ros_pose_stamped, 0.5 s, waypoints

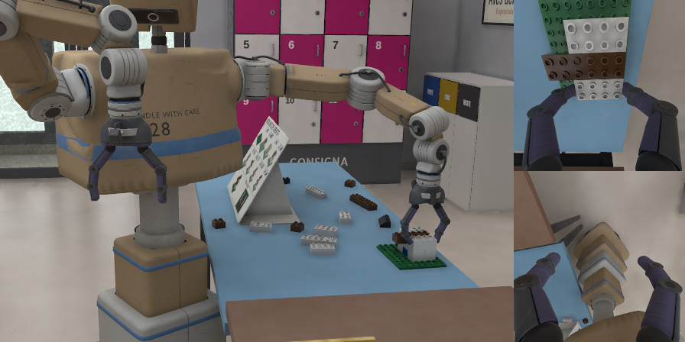R 309 -240 296, 0 0 -100, -69 -73 0, 110, tips 0 -63 146, 0 63 146. L 406 546 63, 0 0 -100, 47 88 -1, 56, tips 0 36 145, 0 -36 146. Base. Camera 1333 -765 629, -75 61 -24, 63 78 1
right_pose: {position: {x: 0.3095, y: -0.2404, z: 0.2956}, orientation: {x: -0.929, y: 0.370, z: 0.000, w: 0.000}}
right_gripper: {position: 0.1098}
right_thumb: {thumb_x: 0.0000, thumb_y: -0.0634, thumb_z: 0.1456}
right_index: {index_x: 0.0000, index_y: 0.0630, index_z: 0.1462}
left_pose: {position: {x: 0.4058, y: 0.5457, z: 0.0634}, orientation: {x: -0.241, y: -0.970, z: 0.003, w: 0.001}}
left_gripper: {position: 0.0562}
left_thumb: {thumb_x: 0.0000, thumb_y: 0.0364, thumb_z: 0.1450}
left_index: {index_x: 0.0000, index_y: -0.0365, index_z: 0.1458}
base: {forward: 0.0000, left: 0.0000, turn_left: 0.000}

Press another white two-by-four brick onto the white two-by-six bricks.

right_pose: {position: {x: 0.3093, y: -0.2401, z: 0.2956}, orientation: {x: -0.929, y: 0.370, z: 0.000, w: 0.000}}
right_gripper: {position: 0.1095}
right_thumb: {thumb_x: 0.0000, thumb_y: -0.0633, thumb_z: 0.1456}
right_index: {index_x: 0.0000, index_y: 0.0627, index_z: 0.1462}
left_pose: {position: {x: 0.4061, y: 0.5455, z: 0.0714}, orientation: {x: -0.242, y: -0.970, z: 0.002, w: 0.001}}
left_gripper: {position: 0.0724}
left_thumb: {thumb_x: 0.0000, thumb_y: 0.0492, thumb_z: 0.1454}
left_index: {index_x: 0.0000, index_y: -0.0485, index_z: 0.1462}
